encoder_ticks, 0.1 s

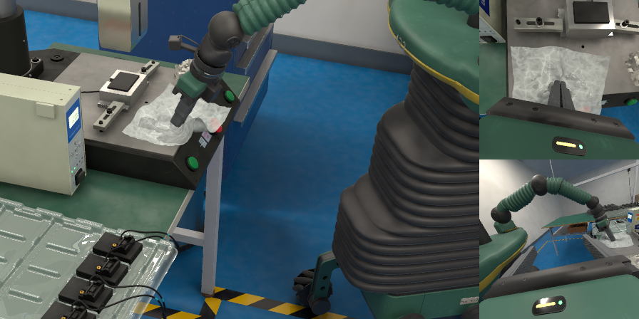R joints 75 50 26 115 38 87 27, 340 -246 1025, 17 98 -7, 99 -17 0, 110. L joints -19 67 -15 59 41 39 124, 698 7 839, 30 -27 -91, -69 -73 0, 2. Torso joints 636. Camera 931 1366 1689, -22 -79 -57, -97 22 6
2899,2619,2349,3352,2475,3040,2355,110,1831,2812,1879,2720,2511,2495,3456,2,636

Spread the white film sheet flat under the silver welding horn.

2898,2620,2349,3350,2476,3040,2356,110,1836,2813,1887,2727,2517,2484,3447,0,636
